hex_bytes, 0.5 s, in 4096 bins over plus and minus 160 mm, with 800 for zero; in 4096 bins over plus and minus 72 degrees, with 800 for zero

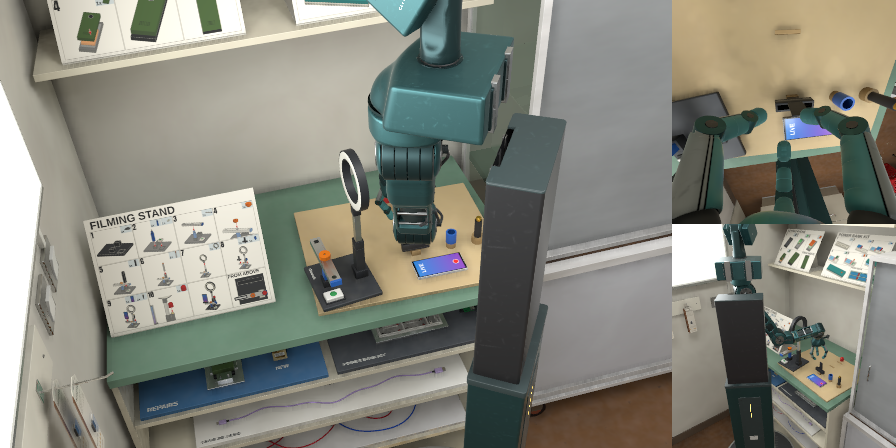R 88 1237 1514, 10 99 5, 93 -7 -37, 46, tips 0 -32 152, 27 15 152, -27 16 152. Base. Camera 1375, -4 64 77, 100 7 0

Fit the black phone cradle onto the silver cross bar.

86A9108B77738247C2AFF800800800800800800800800800800800800
